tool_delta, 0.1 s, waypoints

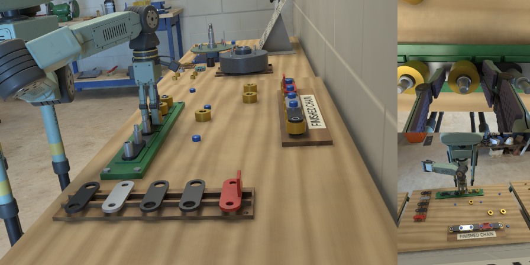R -151 334 1120, 0 100 0, -14 0 -99, 56. Base. Camera 380, -3 33 94, 100 9 0

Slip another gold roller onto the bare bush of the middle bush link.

R500500500500501500499 B500500500
